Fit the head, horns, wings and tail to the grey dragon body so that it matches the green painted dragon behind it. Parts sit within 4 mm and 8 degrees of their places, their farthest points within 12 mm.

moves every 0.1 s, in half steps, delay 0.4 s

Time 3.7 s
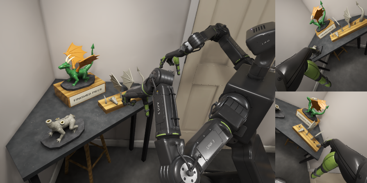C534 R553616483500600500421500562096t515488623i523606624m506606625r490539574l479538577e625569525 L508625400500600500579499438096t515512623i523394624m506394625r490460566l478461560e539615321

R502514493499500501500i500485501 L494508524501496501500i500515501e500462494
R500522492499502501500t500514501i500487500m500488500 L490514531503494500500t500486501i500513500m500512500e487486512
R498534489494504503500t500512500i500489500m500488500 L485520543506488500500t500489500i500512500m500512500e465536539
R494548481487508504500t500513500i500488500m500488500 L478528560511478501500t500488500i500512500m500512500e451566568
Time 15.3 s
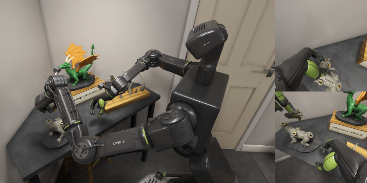C534 R450666437482587455423517562039t515519624i523574625m506574625r490540566l479539560e528606498 L404649420509592538599486509026t515476625i524437626m506434624r490458560l478459554e468637349

R477490510 L500484470508534506500
L500484470508534506500
L500486467508534506500
R504498502 L502492466508532506500
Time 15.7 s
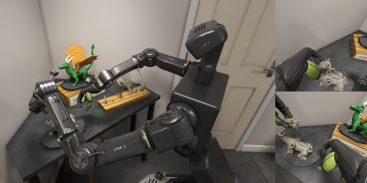C534 R434661442485591462418509556039t515519624i523574625m506574625r490540566l479539560e524603491 L404646414517590541598490481026t515476625i524437626m506434624r490458560l478459554e469636341

L502510466505522503500t502495499
L500524470501510501500
L502520485
L503504495500500500500
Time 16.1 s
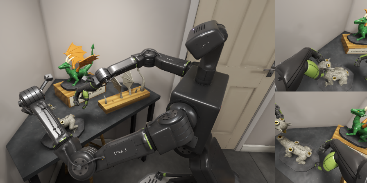C534 R432661443485592463417509556039t515519624i523574625m506574625r490540566l479539560e524603491 L403643407524588541590496457026t515476625i524437626m506434624r490458560l478459554e469635337

hold
hold
hold
hold
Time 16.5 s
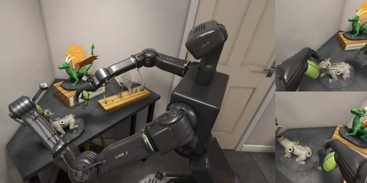C534 R432661443485592463417509556039t515519624i523574625m506574625r490540566l479539560e524603491 L403647402526588541587498450026t515475625i524437626m506434624r490458560l478459554e470637334

L500506503
L500512506499502501500
L501514504
L501508501
L503506500
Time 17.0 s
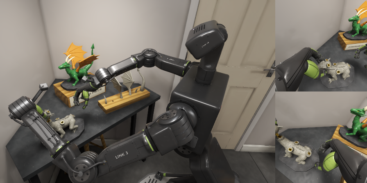C534 R432661443485592463417509556039t515519624i523574625m506574625r490540566l479539560e524603491 L403648402526587541587498450026t515475625i524437626m506434624r490458560l478459554e470637335

L504504502
L504502502
hold
Lt501493499m500501500r500500499
